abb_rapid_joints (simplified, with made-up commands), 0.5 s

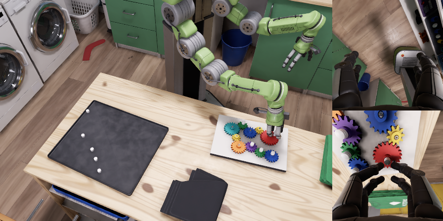R joints -11 31 22 62 141 127 25, 658 -55 80, 21 14 -97, -55 84 0, 14, tips 18 -15 146, 18 15 146, -18 15 146, -18 -16 146. L joints 26 -35 91 61 71 -160 135, 397 350 97, 0 0 -100, 0 -100 0, 126, tips 18 74 147, 18 -74 147, -18 -74 147, -18 74 147. Torso joints 638. Base. Camera 1037 -808 1148, -55 30 -78, 52 85 -4
T_ROB_R: MoveAbsJ [-11.5,30.7,22.3,62.2,140.8,126.8,25.2], v10, fine, tool0;
T_ROB_R: g_MoveTo 14.0;
T_ROB_R: Set_thumb [18.5,-14.9,146.4];
T_ROB_R: Set_index [18.4,15.0,146.2];
T_ROB_R: Set_middle [-18.4,15.0,146.1];
T_ROB_R: Set_ring [-18.4,-15.5,145.9];
T_ROB_L: MoveAbsJ [25.8,-35.3,91.1,61.4,70.8,-160.3,135.1], v10, fine, tool0;
T_ROB_L: g_MoveTo 126.1;
T_ROB_L: Set_thumb [18.4,74.0,146.6];
T_ROB_L: Set_index [18.4,-74.1,146.5];
T_ROB_L: Set_middle [-18.4,-74.1,146.5];
T_ROB_L: Set_ring [-18.4,74.1,146.5];
Set_torso [637.6];
Set_base [0.0,0.0,0.0];

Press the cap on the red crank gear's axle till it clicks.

T_ROB_R: MoveAbsJ [-11.4,30.5,20.8,62.2,142.5,124.0,26.7], v30, fine, tool0;
T_ROB_R: g_MoveTo 0.0;
T_ROB_R: Set_thumb [18.5,-4.9,146.7];
T_ROB_R: Set_index [18.4,6.4,146.4];
T_ROB_R: Set_middle [-18.4,7.4,146.4];
T_ROB_R: Set_ring [-18.4,-8.5,146.3];
T_ROB_L: MoveAbsJ [25.7,-35.2,91.1,61.3,70.8,-160.3,135.1], v10, fine, tool0;
Set_base [0.0,0.1,0.0];
